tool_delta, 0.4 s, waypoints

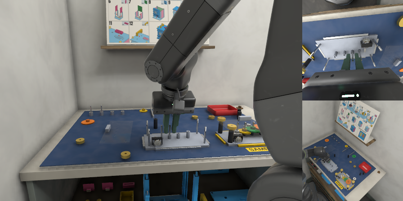R 56 224 526, -3 94 33, -100 0 -9, 13. Base. Camera 1074, 0 25 97, 100 0 0

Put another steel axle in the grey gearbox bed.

R483507475500500501504 B500500500
